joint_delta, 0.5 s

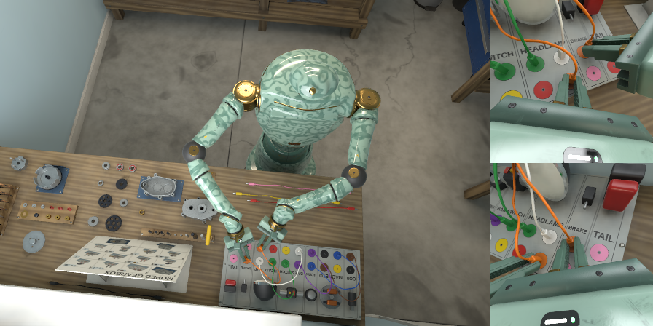R joints 96 42 -99 81 81 -39 33, 699 -198 53, 64 33 -70, 47 -89 1, 11. L joints 99 -4 -106 65 69 -50 72, 647 -134 49, 61 -37 -70, -52 -85 -1, 11. Torso joints 268. Base. Camera 800 -202 1477, -34 -2 -94, -7 100 1

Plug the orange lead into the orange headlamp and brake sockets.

R497494498493511495492489 L506500505503523488489489 T499 B500500500
